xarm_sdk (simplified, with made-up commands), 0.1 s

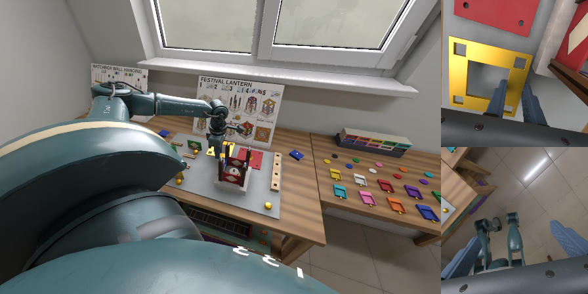R 361 -208 382, 0 0 -100, 0 -100 0, 110. L 404 435 51, 0 0 -100, -84 -54 0, 24. Base. Head 48 42. Camera 85 63 530, 49 56 -67, 75 -66 0
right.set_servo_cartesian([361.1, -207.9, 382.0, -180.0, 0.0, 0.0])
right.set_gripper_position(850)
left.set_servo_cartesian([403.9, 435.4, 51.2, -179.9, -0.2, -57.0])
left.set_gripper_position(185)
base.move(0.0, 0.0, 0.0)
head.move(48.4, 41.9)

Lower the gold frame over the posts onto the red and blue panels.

right.set_servo_cartesian([360.9, -208.0, 382.3, -180.0, 0.0, 0.0])
left.set_servo_cartesian([404.0, 435.4, 107.1, -180.1, -0.1, -57.0])
left.set_gripper_position(0)
